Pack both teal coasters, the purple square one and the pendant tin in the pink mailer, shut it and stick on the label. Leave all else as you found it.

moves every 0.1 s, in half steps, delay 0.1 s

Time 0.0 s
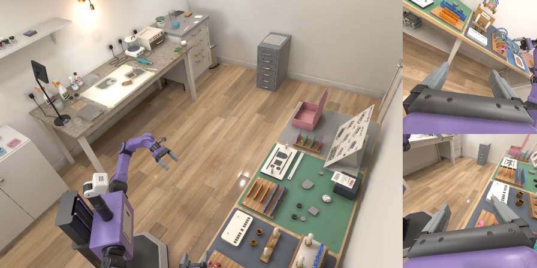C544 R456826385515540590597476495094e374842325 L420815515567548444454468417094e326840580

hold
R500498500 L500498500
R500492500e500494500 L500494500e500494500
R500486500e500486500 L500486500e500486500
R500476500e500476500 L500476500e500476500
R500468500e500468500 L500468500e500468500
R500458500e500458500 L500460500e500458500
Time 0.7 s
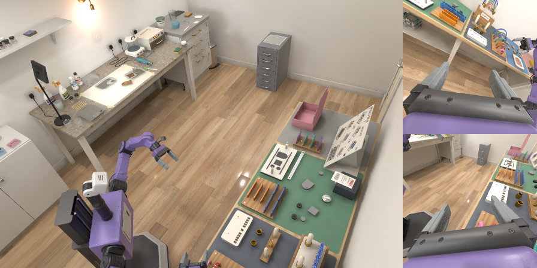C544 R456822385515540590597476495094e374839325 L420812515567548444454468417094e326837580

R500450500e500450500 L500452500e500450500
R500444500e500444500 L500442500e500444500
R500436500e501440502 L498436501e502440499
R500432500e503438503 L500430500e503438497
R500438500e501444502 L500440500e502444499
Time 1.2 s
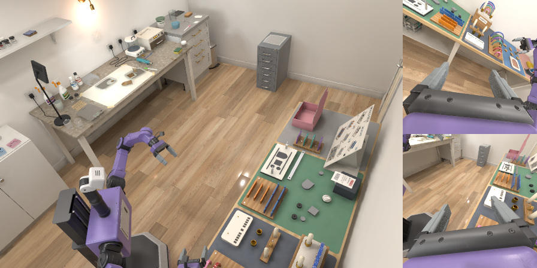C544 R456811385515540590597476495094e375828325 L420800515567548444454468417094e327826580

R498442501e501446502 L500442500e502444499
R500450500e499450498 L500450500e500450500
R500448500e499448498 L500448500e500448500
R500448500e499446498 L499446498e500446500
R500444500e500444500 L500444500e500444500
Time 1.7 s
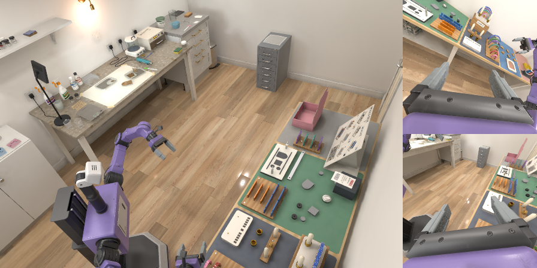C544 R456800385515540590597476495094e375817325 L420789515567548444454468417094e327815580

R500446500e500446500 L500444500e500446500
R500446500e500448500 L500448500e500448500
R500446500e500448500 L500446500e500446500
R500446500e500446500 L500446500e500446500
R498446501e499446498 L498446501e500446500
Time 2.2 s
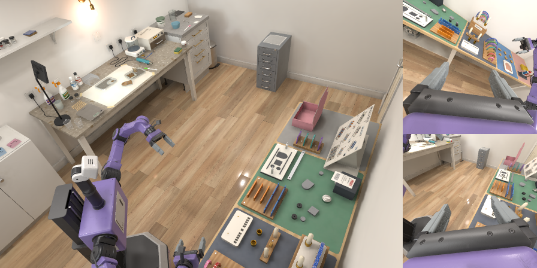C544 R456790385515540590597476495094e375809325 L420779515567548444454468417094e327806580

R498444501e500444500 L498444501e500444500
R500444500e500444500 L500444500e500444500
R500444500e500444500 L500444500e500444500
R500446500e500444500 L500446500e500446500
R500446500e499446498 L500446500e498446501
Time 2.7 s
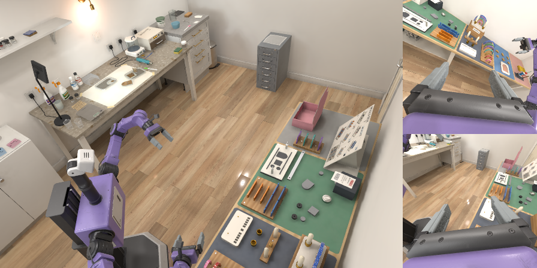C544 R456778385515540590597476495094e375797325 L420768515567548444454468417094e327795580

R500444500e500444500 L500444500e500444500
R500444500e500444500 L500444500e500444500
R500442500e500444500 L500442500e500444500
R500444500e500444500 L500444500e500444500
R500442500e500442500 L500442500e500442500
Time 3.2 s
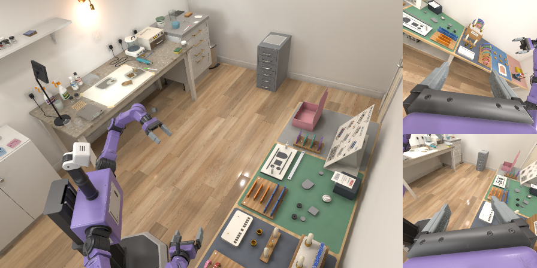C544 R456767385515540590597476495094e375786325 L420756515567548444454468417094e327783580

R500442500e500442500 L500442500e500442500
R499440498e500442500 L500442500e500442500
R500442500e500442500 L499442498e500442500
R500444500e499442498 L499442498e498442501
R500442500e499440498 L500442500e498442501
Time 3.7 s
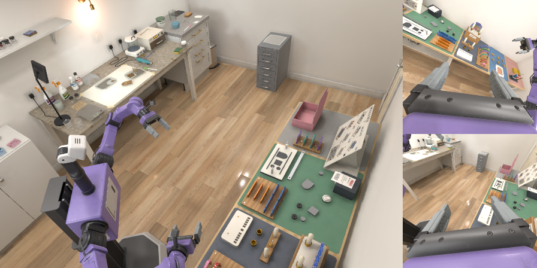C544 R456755385515540590597476495094e375774325 L420745515567548444454468417094e327772580

R500440500e499440498 L498440501e498440501
R498438501e500440500 L498438501e500440500
R498440501e500442500 L498440501e500440500
R498440501e500440500 L500440500e500440500
R500440500e500440500 L500442500e500440500
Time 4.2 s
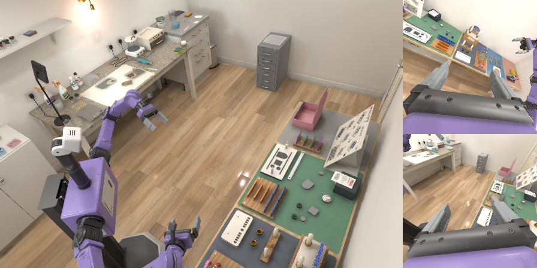C544 R456743386515540590597476495094e375762325 L420732515567548444454468417094e327759580

R500440500e500440500 L500442500e500440500
R500444500e499442498 L500446500e498444501
R500452500e496444498 L500450500e496446501
R500460500e496452498 L500458500e496454501
R500468500e497464497 L500468500e497464500
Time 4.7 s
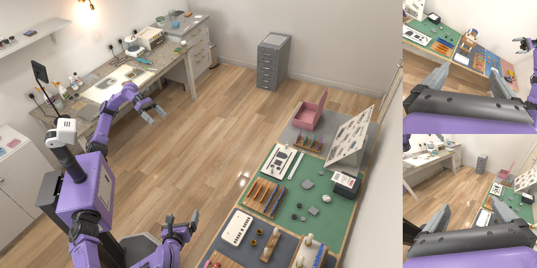C544 R456732386515540590597476495094e374750325 L420721515567548444454468417094e327748580

R499476498e499476498 L500476500e498476501
hold
R500492500
R500496500
hold
hold
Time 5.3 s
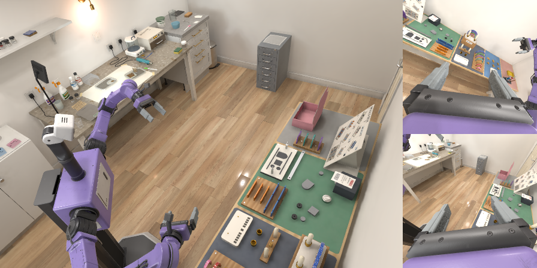C544 R456728385515540590597476495094e374745325 L420718515567548444454468417094e326743580

hold
B502500502
B507500506
B515500513
B523500520
L508502504 B531501527
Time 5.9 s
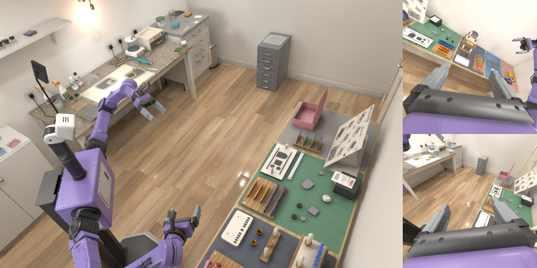C544 R461728390513540591597475498094e382745327 L422717519569548446456468416094e327743581

R509502505 L507502505 B538501534
B545502540
B551502544
R501500504 B557503550
B562503554
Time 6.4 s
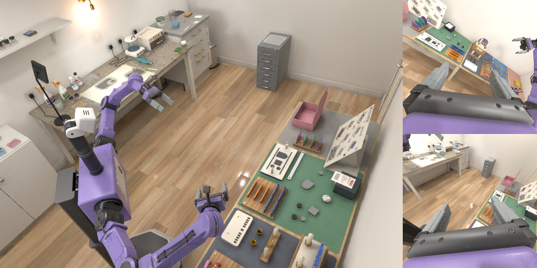C544 R490728417500540592596476511094e420745343 L433717538576548456469468411094e330743587

B567504558
B571504561
R501500504 B574504564
B577505566
L498500504 B579505568
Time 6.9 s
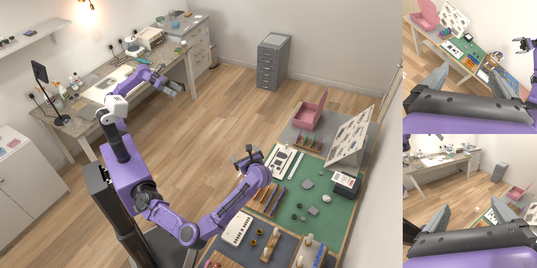C544 R527728464480540589592476531094e474745378 L445717571583549473488468406094e334743596

B580505570
B579505568
B579505569
B577505567
B575505565
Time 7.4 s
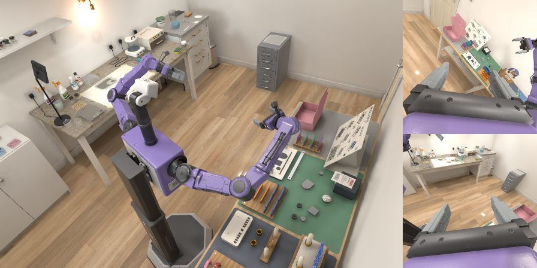C544 R552728519461540583583476551094e514745418 L449718606587549492509468406094e335743605

B572505562
B569504558
B564504554
B559503550
B553503546
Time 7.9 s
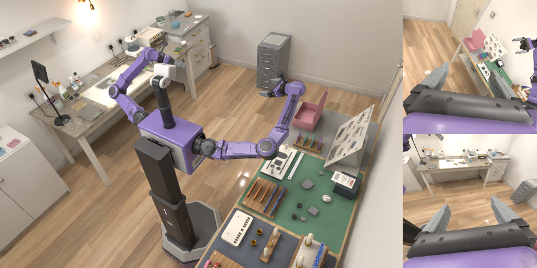C544 R565729582443540572569476568094e555745480 L445718643587549511530467410094e334743617

L496498495 B547502538
B540502535
R498498494 L499498496 B533502527
B525502522
L499498496 B517501513
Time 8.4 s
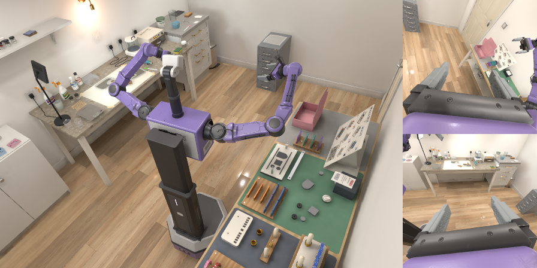C544 R566729613436540565561476575094e566745508 L440718660585549521540467414094e333743622

R501496492 L501498494 B509501506
R501496492
hold
hold
hold
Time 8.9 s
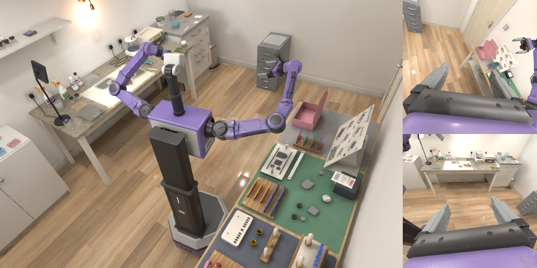C544 R567728616435540565560476576094e569745514 L441717662585548522541468415094e333742624

hold
hold
hold
hold
R530474499519514513493 L508544501499494508491 B500500500
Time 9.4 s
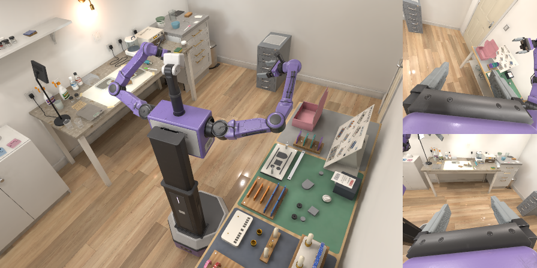C544 R567728617435540564560476576094e569745515 L440718662585548522541468415094e333742623

R561448499538530528488 L517592505498488520482
R593430494554542538500 L525634508497484528500
R611428484559548540500 L527642504497484531491
R623434474556552537500 L526644500497484531500
R630442466552556535500 L522644498497482531490
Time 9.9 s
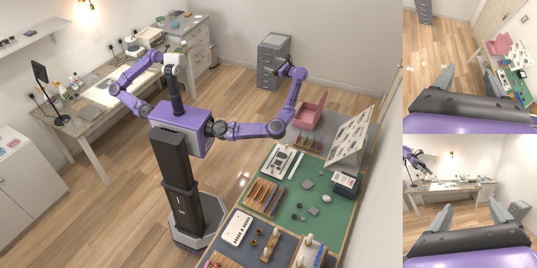C544 R583716615449503586582471549082e568751506 L444740663573562529554474420067e333744624

R636452458548560533500 L520646496497482531500
R639464449542560530497 L518644493497482531491
R643478438536562528500 L518644490497482531500
R642490428530562527500 L517644486497482531491
R639502420524560527500 L516644482498482530500
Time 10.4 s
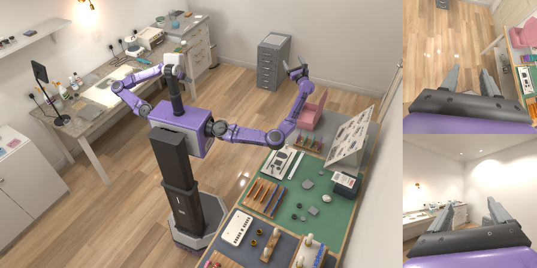C544 R611709605491470595598482503079e564759495 L448770662554576535568485428039e337743629

R635512415522560526500 L514642479498482530491
R627522412517558524500 L511638476497484528500e561492546
R623530407513558525500 L509626477497484528500
R614540402509556524500 L506592482498488520500
R608546399506556526500 L504554489
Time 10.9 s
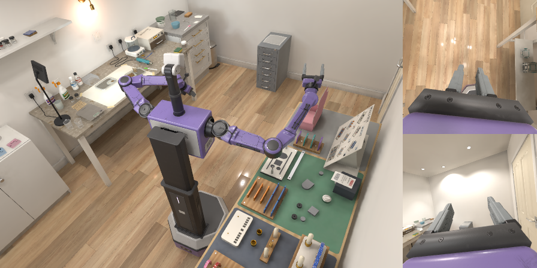C544 R635713589531461587594500466079e561764488 L451795658535585539577498436030e346741636

R600554392503554526500 L501522494499498506500
R592558388502554527500
R582566386499552527500
R577574385497550528500
R568580385496548529500
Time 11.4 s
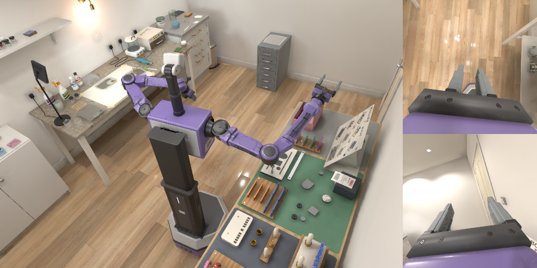C544 R654724567567469567574516434079e556767480 L451800657531587539578500437030e351741638

R560584384493546532500
R549588383491544533500
R540592382489544534500
R529598383489540534500
R520602385489538534500
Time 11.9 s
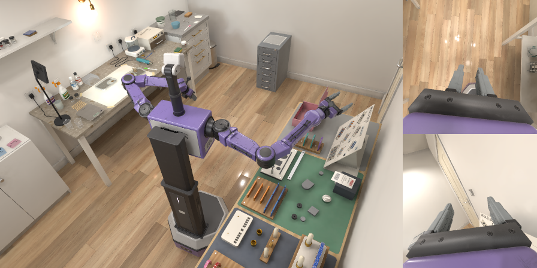C544 R666744541591492541541526413079e548760471 L451800657531587539578500437030e351741638

R508606390489534537500
R496608394489532540500
R483612400490530542500
R471614405490526542500
R462618410491524543500
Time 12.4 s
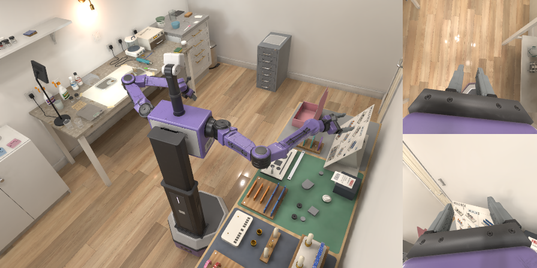C544 R666764521596517521516527405079e542754467 L451800657531587539578500437030e351741638

R455618413491520546500
R450620414491520546500e470446491
R444620416491518546500e473446496
R442620416491518546500e480450501
R440620417494518546500e488458505
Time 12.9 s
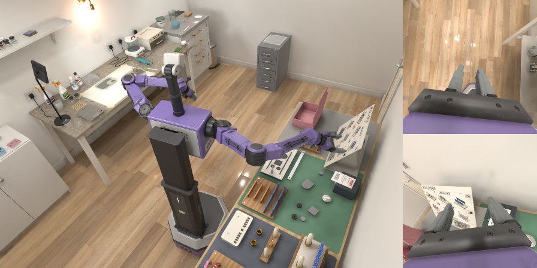C544 R657788503588546506495523403079e535745464 L451800657531587539578500437030e351741638

R440620417492518548500
R440620417492518548500
R439620419491518546500
R439618419493518545500
R440618420493518545500e523500515
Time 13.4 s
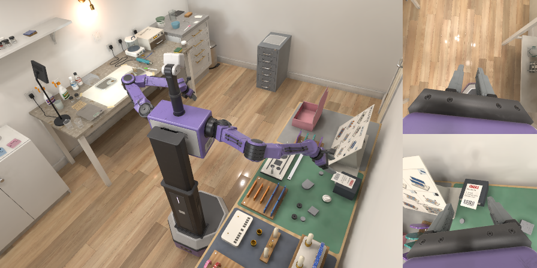C544 R643815485567574491475511404079e535738465 L451800657531587539578500437030e351741638

R446618425493516542500e531508519
R460618435494514536500e541522521
R474618446496512527500e545538520
R494616464498508517500e550550524
R508608478
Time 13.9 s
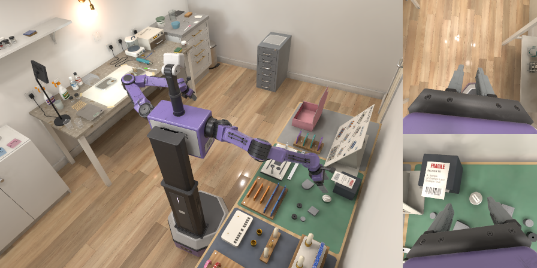C544 R636839472546587483464501407079e542743469 L451799657531587539578500437030e350741638

R512580490
R511548494498500501500
hold
R502506499
hold
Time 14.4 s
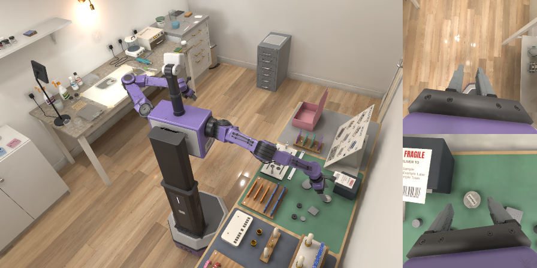C544 R637850470545588483464500407079e548749472 L451800657531587539578500437030e351741638

L500500500
hold
hold
R511518491
R520536484
R524550483
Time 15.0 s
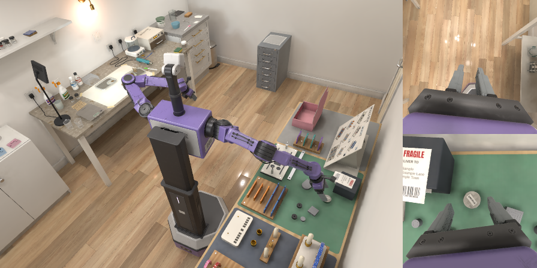C544 R638851470545588483464500407079e548750472 L451800657531587539578500437030e351741638

R521552488
R513540494
R507526496
R503512497
hold
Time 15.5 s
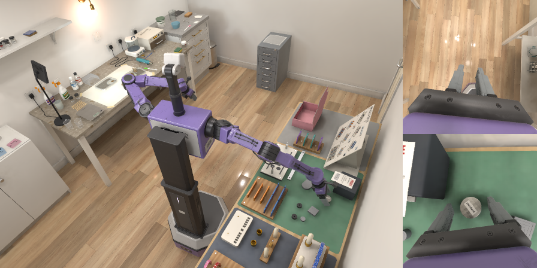C544 R642860468545588483464500407079e553757477 L451800657531587539578500437030e351741638

hold
hold
R500500500500500500463
hold
hold
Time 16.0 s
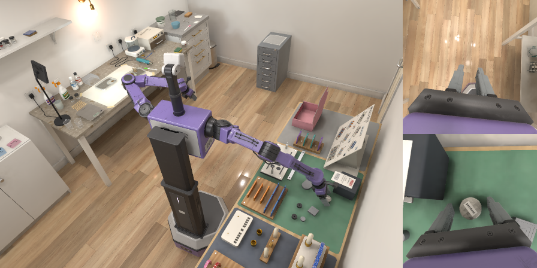C544 R642860468545588483464500407062e554757477 L451800657531587539578500437030e351741638

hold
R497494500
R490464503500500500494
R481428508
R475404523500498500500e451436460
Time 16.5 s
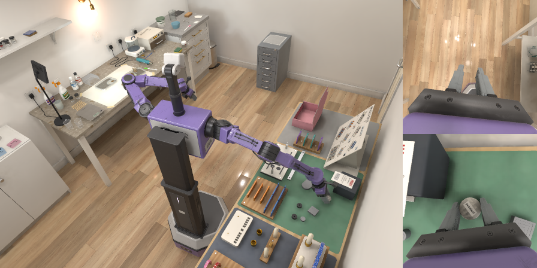C544 R641857468545588483464500407047e551754475 L451800657531587539578501437030e351741639

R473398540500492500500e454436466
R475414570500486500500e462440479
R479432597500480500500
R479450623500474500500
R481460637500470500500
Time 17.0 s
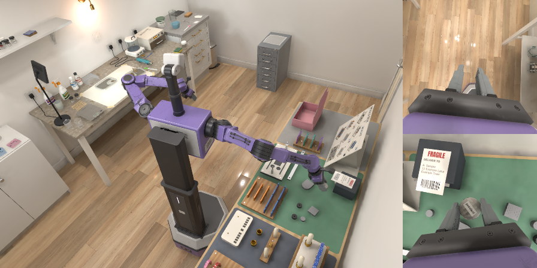C544 R636840482546588487473500404047e544743470 L451800657531587539578500437030e351741638

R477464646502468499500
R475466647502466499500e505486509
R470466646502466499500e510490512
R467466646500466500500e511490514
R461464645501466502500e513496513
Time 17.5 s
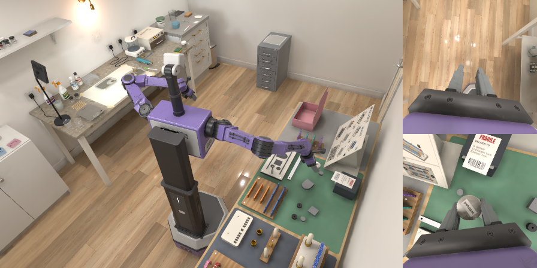C544 R631833508549587497493500400047e544741471 L451800657531587539578500437030e351741638

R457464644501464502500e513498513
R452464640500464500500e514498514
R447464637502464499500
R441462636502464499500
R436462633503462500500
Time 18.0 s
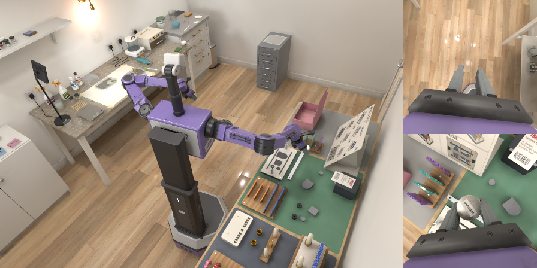C544 R621825540548587510520500402047e548740475 L451800657531587539578500437030e351741638

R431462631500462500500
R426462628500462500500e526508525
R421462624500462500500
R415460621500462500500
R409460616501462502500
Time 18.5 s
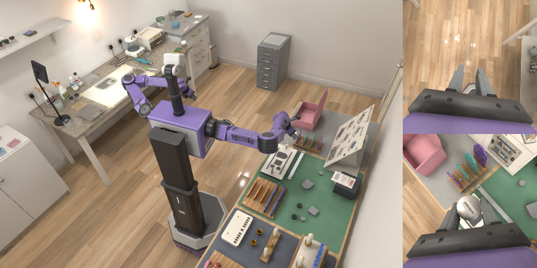C544 R608818563544587521543500410047e552742478 L451800657531587539578500437030e351741638

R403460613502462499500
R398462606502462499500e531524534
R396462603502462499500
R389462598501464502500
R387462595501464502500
